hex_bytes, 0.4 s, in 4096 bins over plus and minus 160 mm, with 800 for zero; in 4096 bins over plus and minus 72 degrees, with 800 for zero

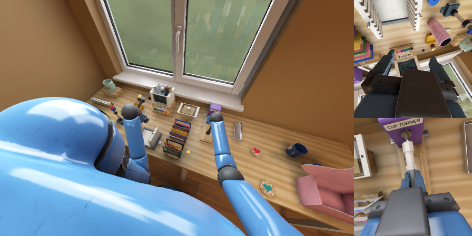R 267 742 517, 17 87 47, 94 0 -35, 15. L -233 598 474, -8 83 55, -80 -38 46, 94. Base. Camera 842, 0 80 61, 100 0 0

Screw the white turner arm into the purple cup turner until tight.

86680383D800800800FF4800800800800800800000800800800
